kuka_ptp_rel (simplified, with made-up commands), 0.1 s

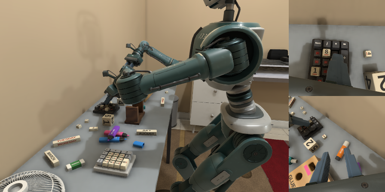R joints 30 42 -6 98 -100 82 -37, 535 -265 151, 43 63 -64, 82 -57 0, 29. L joints 72 18 -88 93 -143 69 68, 556 -12 50, 60 -16 -79, -26 -97 0, 0. Torso joints 336. Base. Camera 183 864 426, 19 -92 -35, -98 -20 0

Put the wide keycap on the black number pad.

R: PTP_REL {A1 -0.04, A2 0.03, A3 0.04, A4 0.08, A5 0.01, A6 0.00, A7 0.03}
L: PTP_REL {A1 0.26, A2 0.05, A3 0.19, A4 0.27, A5 0.27, A6 0.33, A7 -0.07}
L: GRIP(0.4)
